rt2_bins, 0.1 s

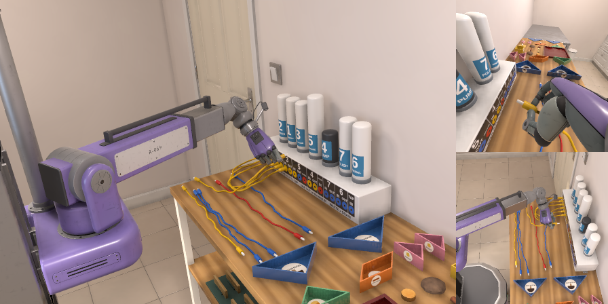R 687 139 157, 51 -1 -86, -22 -97 -12, 0, tips 18 36 104, 19 59 104, 7 32 69, -8 29 64, -17 31 56. Base. Camera -8 -1036 767, 37 85 -38, 89 -44 -11

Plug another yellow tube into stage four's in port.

0 131 127 110 130 139 138 255 128 131 126 129 126 126 128 128 128 128 128 128 128 128 128 128 128 128
